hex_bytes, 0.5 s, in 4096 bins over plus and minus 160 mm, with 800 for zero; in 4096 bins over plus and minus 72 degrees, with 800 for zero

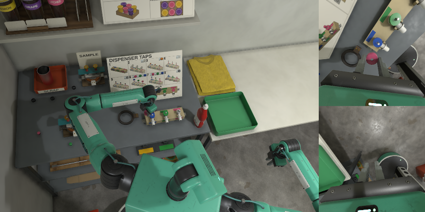R 725 1285 473, -1 100 0, 2 0 -100, 17. L 55 1322 767, -1 100 4, 63 3 -78, 33. Base. Camera 1453, 8 85 52, 100 -10 0

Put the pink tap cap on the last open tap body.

804802802800800800D87C0BA237D08128155C6BE5800800800
